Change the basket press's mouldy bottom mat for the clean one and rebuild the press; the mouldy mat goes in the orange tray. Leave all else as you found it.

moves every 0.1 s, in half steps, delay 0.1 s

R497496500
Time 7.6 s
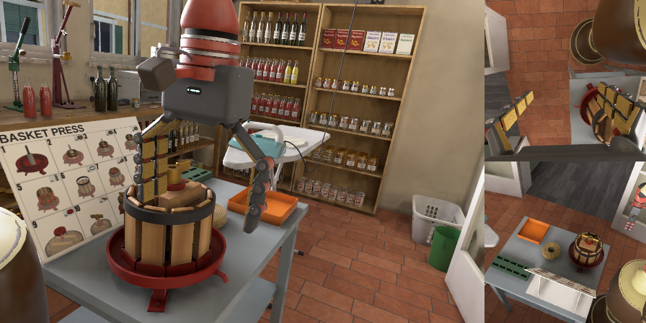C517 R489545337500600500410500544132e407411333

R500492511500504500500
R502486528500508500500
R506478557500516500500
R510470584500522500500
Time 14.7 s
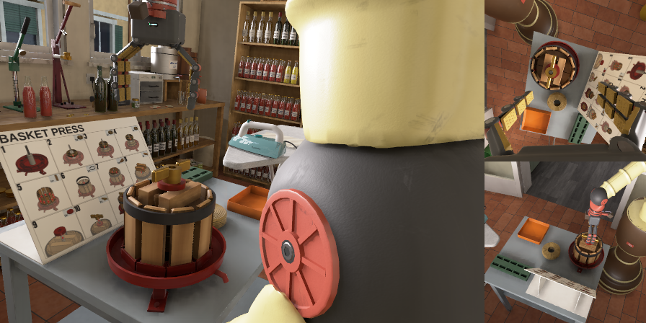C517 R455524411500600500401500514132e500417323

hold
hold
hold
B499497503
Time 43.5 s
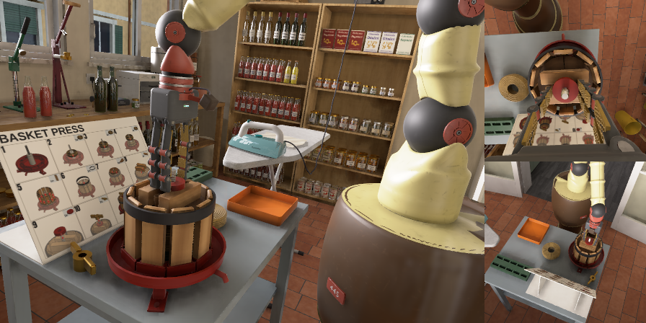C517 R467559403500600500456500410056e550425408

hold
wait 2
R501480499
R503460500
R503434500
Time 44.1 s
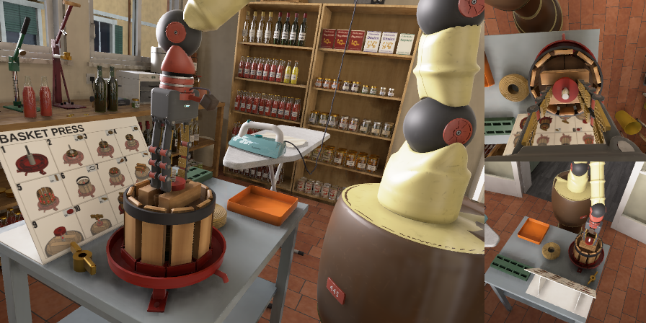C517 R467557403500600500456500410056e552424408

R508420503500498500500
R536430513500486500500
R574456524500472500500
R601490532500464500500
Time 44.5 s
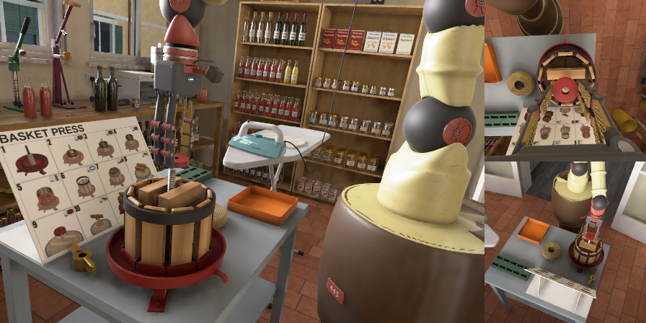C517 R474544405499600500464500407056e564418409

R610512537499460499500
R616534540500458497500
R615546538501458499500
R602562534503462497500
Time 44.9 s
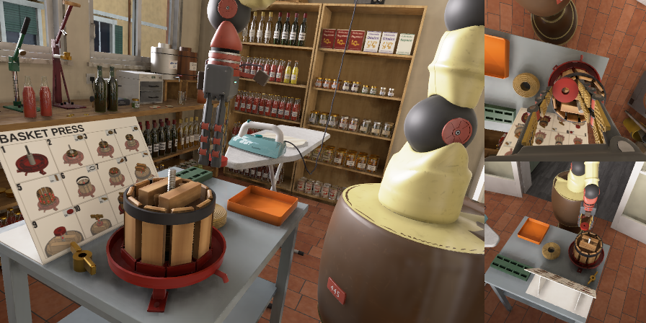C517 R494548412499600499489499401056e579415411

R582574527501470499500
R548580516500482497500
R520580506
R501578501
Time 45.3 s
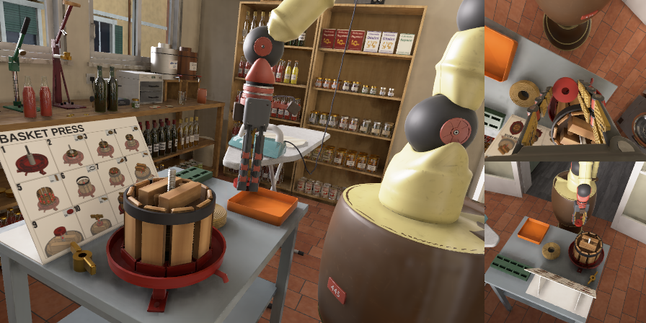C517 R508564417500600500507500400056e575417412

R500578500
R503576500
R503576500
R503578500
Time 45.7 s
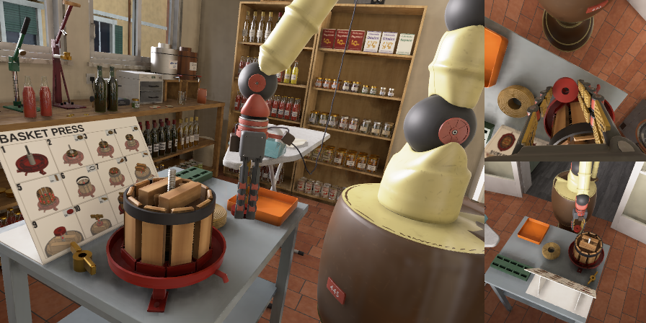C517 R507581417501600500507500400056e562424413

R503578500
R503578500
R500574500
R500560500
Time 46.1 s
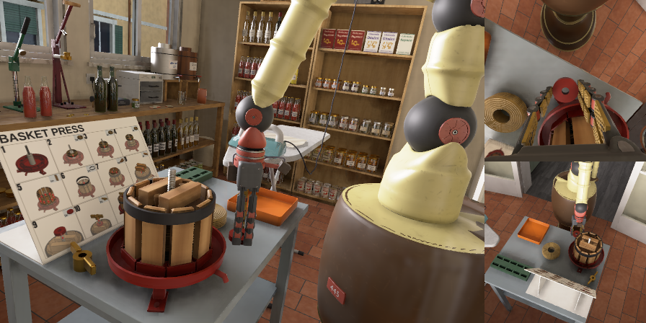C517 R507598417501600500507500400056e548434414

R503542500
R503520500
R503506500
hold
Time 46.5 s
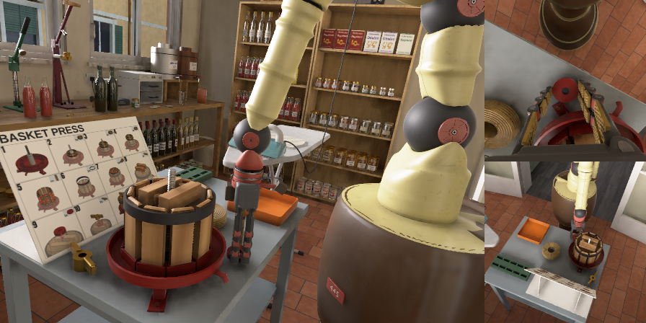C517 R507606417500600500507500400056e543438415

hold
hold
R503498500
R504500499
R503504500
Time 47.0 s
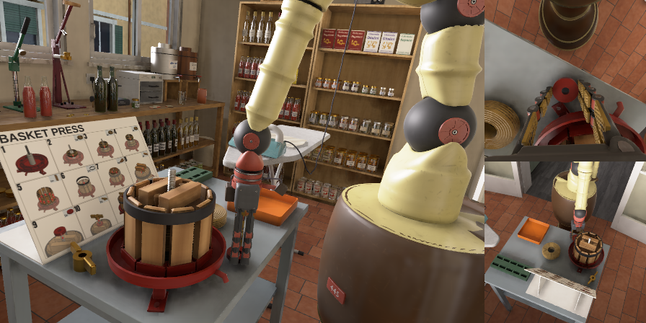C517 R507606417500600500507500400056e543439415

R501506499
R501508499
R503508500
R501506501
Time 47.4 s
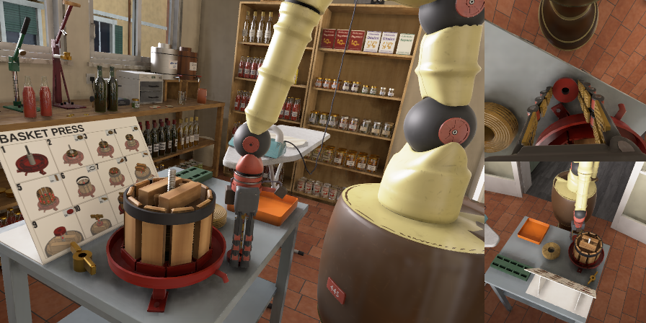C517 R508609417500600500507500400056e541440415

R501506501
R501506499
R503496500
hold
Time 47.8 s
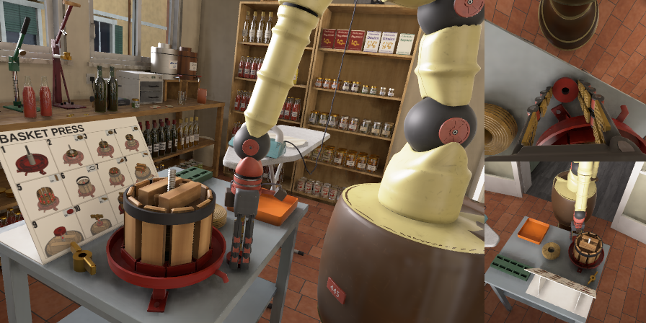C517 R507609417500600500507500400056e541441415

hold
hold
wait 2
R501496499500500500540
R501496499501500501540
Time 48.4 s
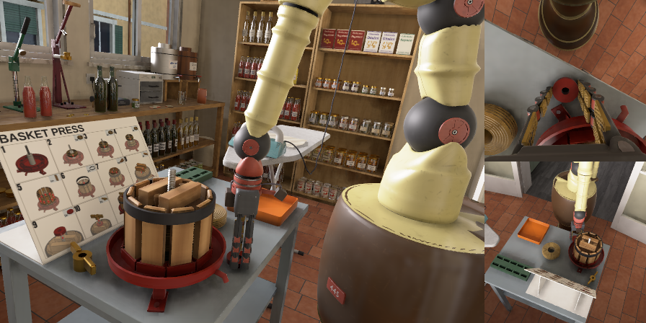C517 R508609417500600500507500400056e541441415

R501496499501500501540
R503498500500500500540
R501498501500500500540
R501498501500500500540
